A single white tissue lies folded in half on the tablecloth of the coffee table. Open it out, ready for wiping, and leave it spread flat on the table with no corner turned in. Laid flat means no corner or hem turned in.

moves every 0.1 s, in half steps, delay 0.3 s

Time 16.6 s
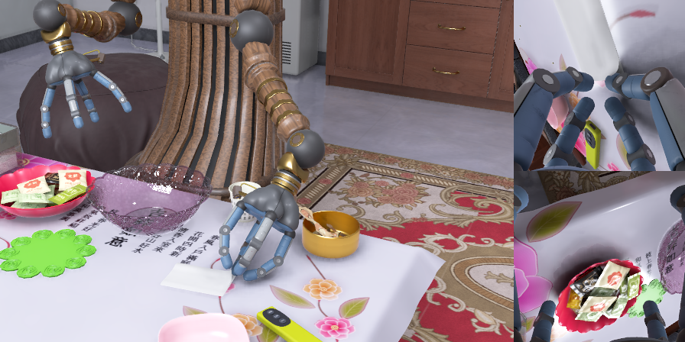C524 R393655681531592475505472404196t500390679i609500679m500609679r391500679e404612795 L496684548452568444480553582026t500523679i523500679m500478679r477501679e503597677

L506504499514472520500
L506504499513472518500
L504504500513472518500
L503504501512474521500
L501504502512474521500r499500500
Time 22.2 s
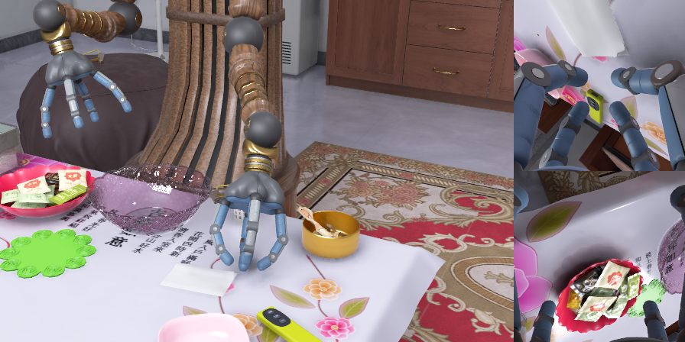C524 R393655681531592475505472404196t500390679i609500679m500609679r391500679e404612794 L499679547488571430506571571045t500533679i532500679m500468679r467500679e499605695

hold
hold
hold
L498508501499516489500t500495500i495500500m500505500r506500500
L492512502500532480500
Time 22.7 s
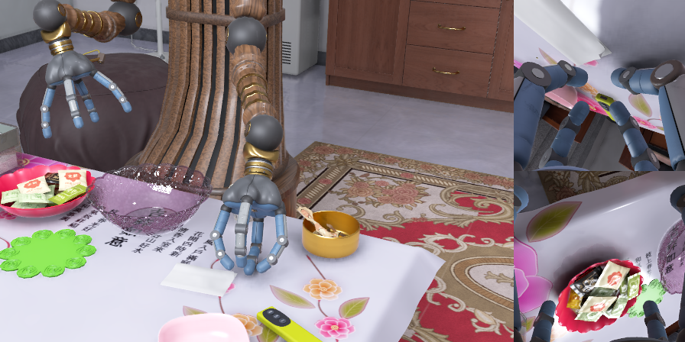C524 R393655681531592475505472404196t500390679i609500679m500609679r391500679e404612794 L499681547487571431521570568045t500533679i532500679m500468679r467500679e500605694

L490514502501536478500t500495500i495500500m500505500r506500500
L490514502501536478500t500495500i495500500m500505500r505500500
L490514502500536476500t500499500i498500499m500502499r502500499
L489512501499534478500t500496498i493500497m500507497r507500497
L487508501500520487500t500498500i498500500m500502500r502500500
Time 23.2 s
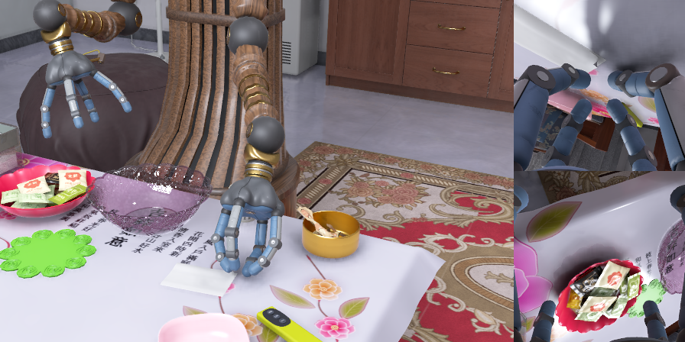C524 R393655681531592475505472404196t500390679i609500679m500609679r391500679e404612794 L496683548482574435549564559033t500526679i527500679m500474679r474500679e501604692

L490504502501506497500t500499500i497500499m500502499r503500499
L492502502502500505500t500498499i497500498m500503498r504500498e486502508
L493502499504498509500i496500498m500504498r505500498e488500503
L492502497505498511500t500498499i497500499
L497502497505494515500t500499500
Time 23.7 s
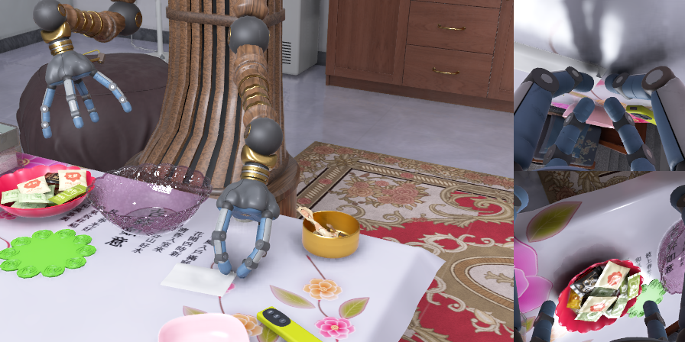C524 R393655681531592475505472404196t500390679i609500679m500609679r391500679e404612795 L493685548479576438563559550024t500522678i521500677m500479677r479500677e501603690

L502500495509482524500
L507500492516470535500t500503502i504500503m500495503r494500503
L509502491517464538500
L509504491519462537500i504500502r495500502
L504502489517460536500m500499501
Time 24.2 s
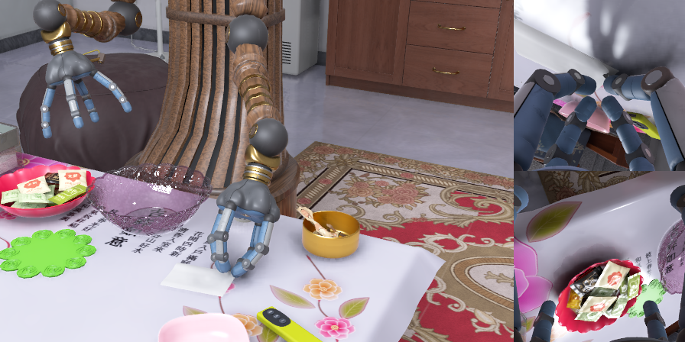C524 R393655681531592475505472404196t500390679i609500679m500609679r391500679e404612795 L492684547472576441543565563021t500521677i520500677m500480677r482500677e501602686

L500502487515458533500
L500504487514458531500
L500504485511460530500
L500506487511460530500
L501506488511462528500t500503500i503500500m500497500r497500500
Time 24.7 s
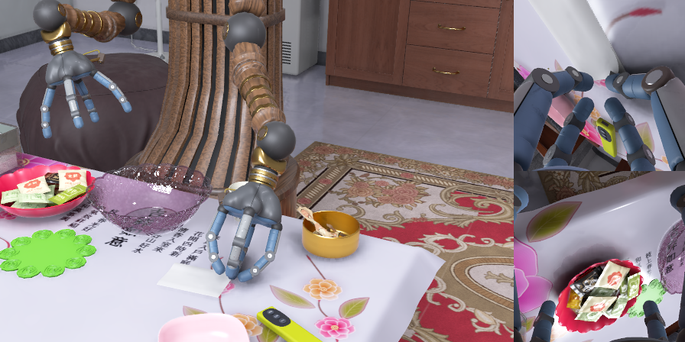C524 R393655681531592475505472404196t500390679i609500679m500609679r391500679e404612795 L492684544470575441493560579027t500524679i523500679m500477679r477500679e498599682

L509500491505476515500t500507500i507500500m500493500r493500500
L519496494499492498500t500502500i503500500m500497500r497500500
L523492494498500490500t500505500i506500500m500494500r494500500
L519492494499504487500t500503500i503500500m500497500r497500500
L508494498495512476500t500508500i508500500m500492500r492500500
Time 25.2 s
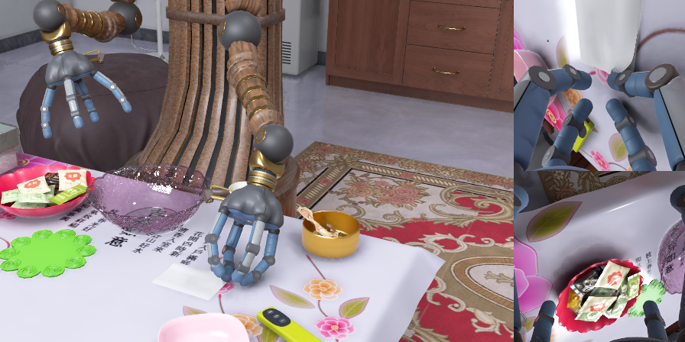C524 R393655681531592475505472404196t500390679i609500679m500609679r391500679e404612795 L494684542473573438462551577036t500528679i528500679m500472679r472500679e497598680

L497494503490522463500t500502500i503500500m500497500r497500500
L490494507489526457500t500506500i507500500m500493500r493500500
L491498509493526455500t500506500i506500500m500494500r494500500
L485500507495526450500t500505500
L479506507497528444500e474508525
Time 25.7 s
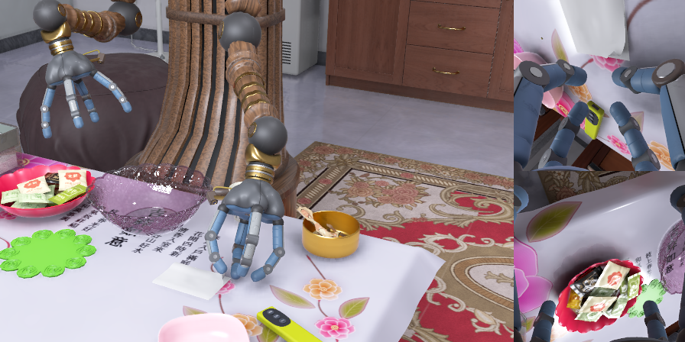C524 R393655681531592475505472404196t500390679i609500679m500609679r391500679e404612795 L495681542484575436489563577049t500535679i535500679m500466679r466500679e496600685

L477508504500528443500
L479508503504526446500
L488506503502516466500
hold
hold
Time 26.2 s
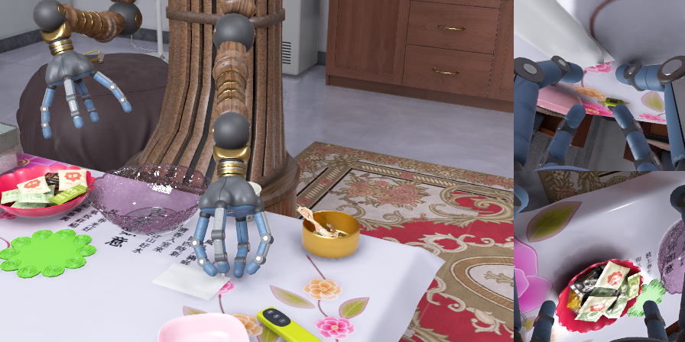C524 R393655681531592475505472404196t500390679i609500679m500609679r391500679e404612794 L491682544506577436541556572059t500540679i540500679m500461679r461500679e491601688

hold
L500506500502506495500t500495500i495500500m500505500r505500500
L498510501502512490500t500490500i490500500r510500500
L496512502502516490500t500495500i495500500m500505500r505500500
L495512504502516490500t500495500i495500500m500506500r505500500
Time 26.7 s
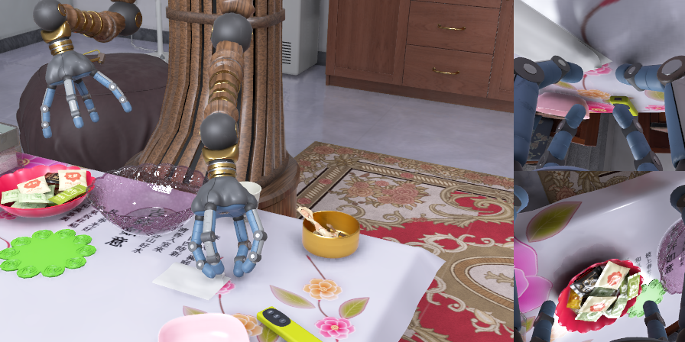C524 R393655681531592475505472404196t500390679i609500679m500609679r391500679e404612794 L490682544509577436548553570057t500538679i539500679m500461679r461500679e491601688

L497512503500516491500i497500500m500505500r503500500
L498510501500514491500t500497499i496500498m500504498r505500498
L498508501t500496498i493500497m500506497r507500497
Lt500501500i499500500m500501500r500500501
L502502499500502500500t500502502r498500502
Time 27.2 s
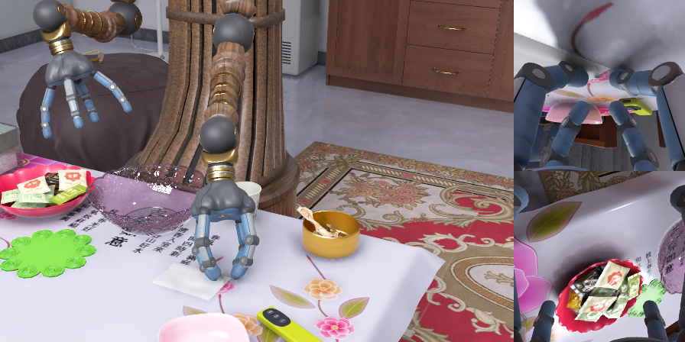C524 R393655681531592475505472404196t500390679i609500679m500609679r391500679e404612795 L489684545507577436562547563039t500529678i530500678m500470679r470500679e492601688

hold
Lt500503502r499500500
L502504499501502502500t500501501i500500501m500501501r501500500
L501504502501516502500
L499504503499530503500t500498501i498500500m500502500r503500500
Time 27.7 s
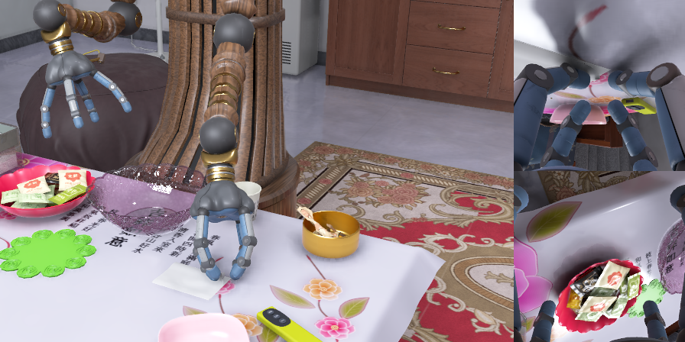C524 R393655681531592475505472404196t500390679i609500679m500609679r391500679e404612794 L489684545507577436563546562038t500528679i529500678m500471679r471500679e492601688

L502506504500534500500t500498499i497500498m500504498r504500498
L502506505500530496500t500496498i493500497m500507497r507500497
L499504503498518496500t500501500i499500500m500502500r501500500
Lt500501501
hold
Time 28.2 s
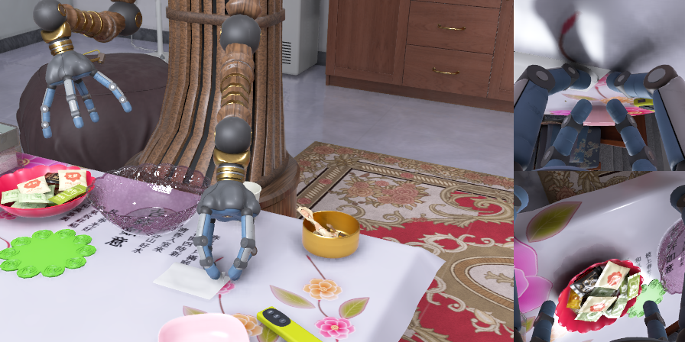C524 R393655681531592475505472404196t500390679i609500679m500609679r391500679e404612794 L488685546493577437577545546030t500525678i525500677m500475678r475500677e497603689

Lt500501501
Li500500501
L504504498500502496500
L504502498499504489500
L500500500497504479500
L498498501494504472500
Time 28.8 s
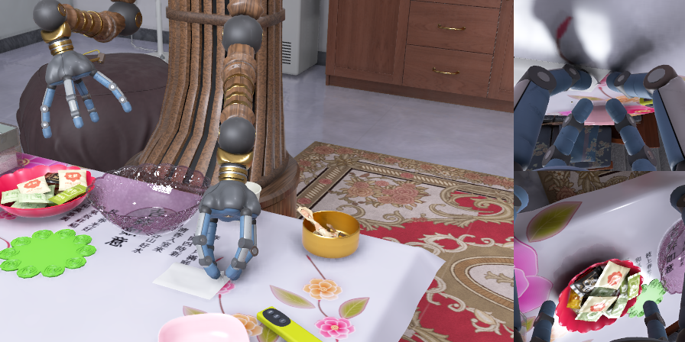C524 R393655681531592475505472404196t500390679i609500679m500609679r391500679e404612794 L488685546493577436579544544031t500525679i526500679m500475679r475500678e498603689

L496498500495502469500
L496500500495502469500
L496500500495500469500
L496500500495500469500
L497500499495500469500
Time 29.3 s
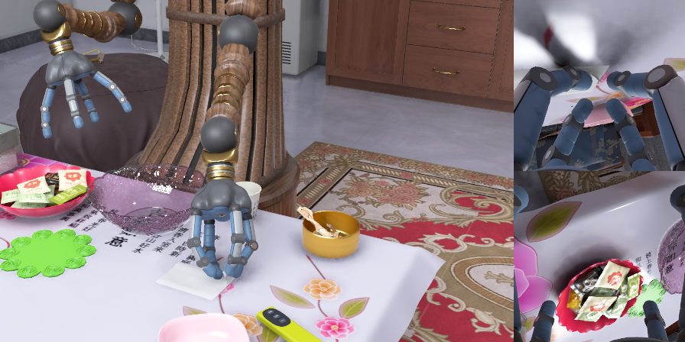C524 R393655681531592475505472404196t500390679i609500679m500609679r391500679e404612794 L488684546509574433589524539032t500526679i525500679m500475679r475500678e495603691

L497500499495500474500
L499502498497500484500i502501500
hold
hold
Li503501501
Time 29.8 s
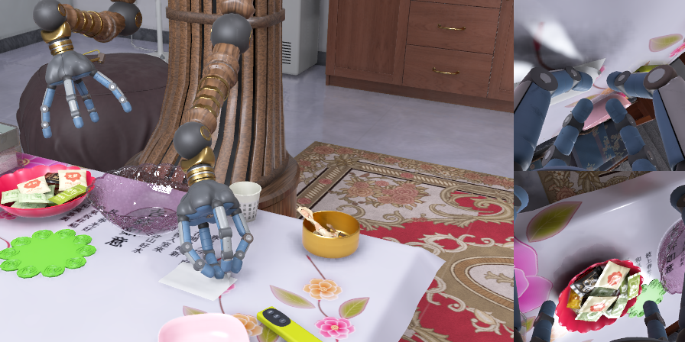C524 R393655681531592475505472404196t500390679i609500679m500609679r391500679e404612794 L487683546526567430592504538032t500526679i524500678m500475679r475500678e491602689

L503504501499500503500i504501501
L504500500501500511500i504501502
L509498500504500523500i504500502
L513500499507500530500i504500502
L514502496506500532500i501500500
L514504496504500533500i499500499
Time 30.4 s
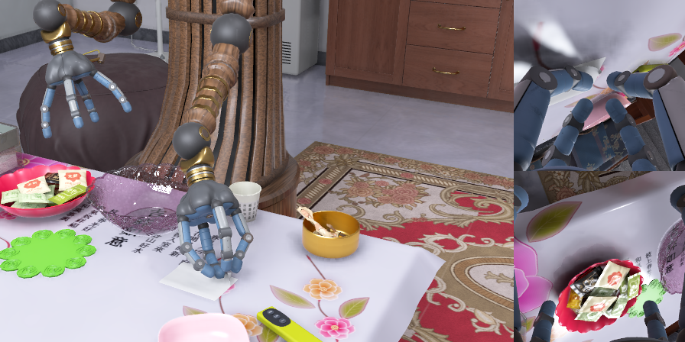C524 R393655681531592475505472404196t500390679i609500679m500609679r391500679e404612794 L487683546522569431592509539032t500526679i526501679m500475679r475500678e492602690

L514506498505500535500i498500499
L513510499506502532500
L512514497505502526500
L507512497503500516500
L504508498t500498500i498500500m500502500r501500500
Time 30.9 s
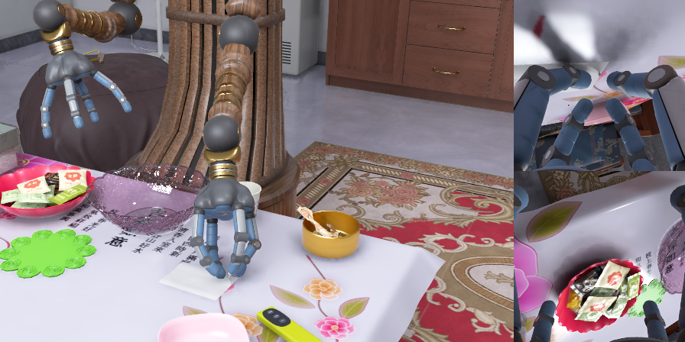C524 R393655681531592475505472404196t500390679i609500679m500609679r391500679e404612794 L490683545500576435585534540032t500526679i527501679m500475679r475500678e497603690

L501506502t500497499i497500499m500504499r503500499
L499506503t500496498i496500498m500505498r505500498
L499506503499500498500t500496499i496500499m500505498r505500498
Lt500498499i498500499
L498504501i498500499r502500499
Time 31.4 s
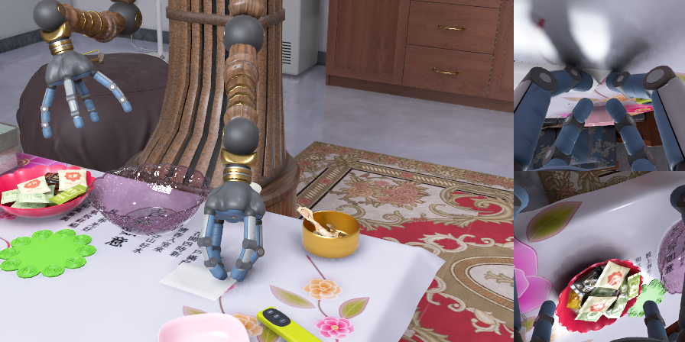C524 R393655681531592475505472404196t500390679i609500679m500609679r391500679e404612794 L490685545493577436581541541027t500524678i523500678m500477678r476500678e499603689

L499506503t500498501i500500502m500501502r500500502
L499506503r500500502
L499504503499500498500i500500503m500501502r501500502
Li501500501m500501500r501500500
Lt500497498i497500498m500506497r505500497
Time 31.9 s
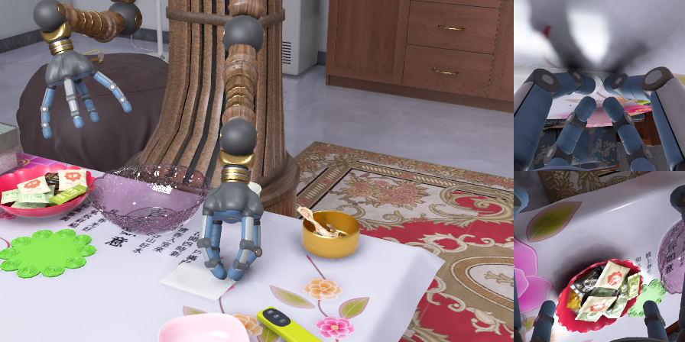C524 R393655681531592475505472404196t500390679i609500679m500609679r391500679e404612794 L490686546494577436582541541019t500520678i519500677m500481678r480500678e498603689

Lt500497499i498501499r505500498
L502504499r503500499
Lm500501500
hold
hold
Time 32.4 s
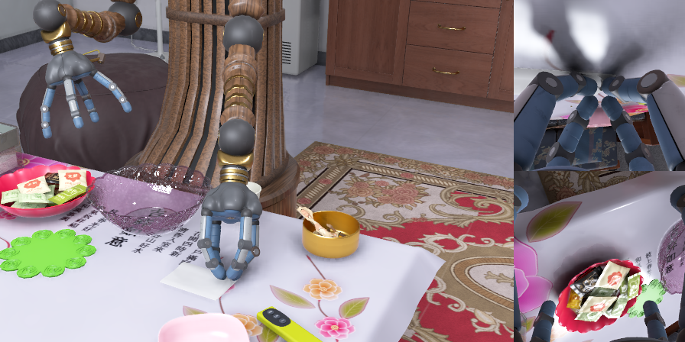C524 R393655681531592475505472404196t500390679i609500679m500609679r391500679e404612794 L489686546494576436582540541010t500516677i516500677m500486676r485500677e498603690

L505502498501500502500t500501500i501500500m500498500r499500500
L506500495t500504501i504500501m500495501r496500501
L506498495501500502500t500508502i509500502m500490502r491500502
L506498495t500507501m500491502
L505500496501500502500i506500501
Lt500502500i505500501
hold
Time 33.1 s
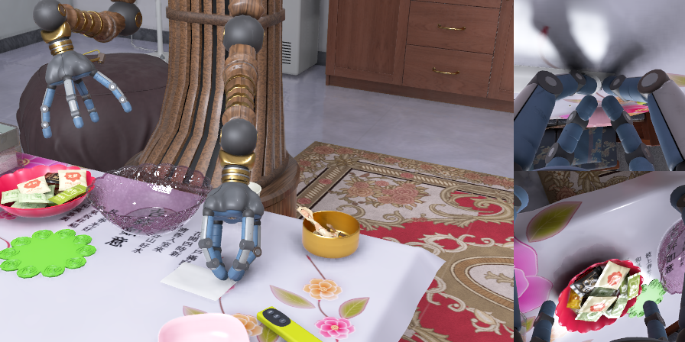C524 R393655681531592475505472404196t500390679i609500679m500609679r391500679e404612794 L490685546494577436582541541022t500522679i521500678m500479678r479500678e498603689

Li504500502
L502502499t500503500i506500502m500497500r497500500
L504496498i507500502
L505492496498496501500t500503500i507501502m500497500r497500500
L498492495499486503500t500503500i508501501m500497500r496500500
L489496496500478504500i502500499m500497500r497500500
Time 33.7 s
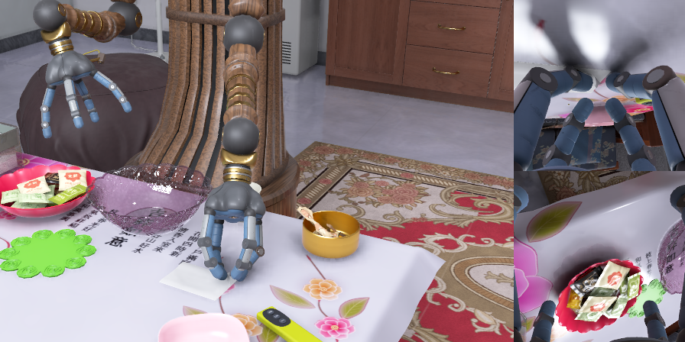C524 R393655681531592475505472404196t500390679i609500679m500609679r391500679e404612794 L491685545493577437581541541032t500526679i525499679m500474679r474500679e499603689

L492502497501484502500i499500499
L497510499500492500500
L502512499i498500500
L501510502500498500500t500498500i497500500m500503500r503500500e486500508
L499510503t500499500i498500499m500502499r502500499e486502508
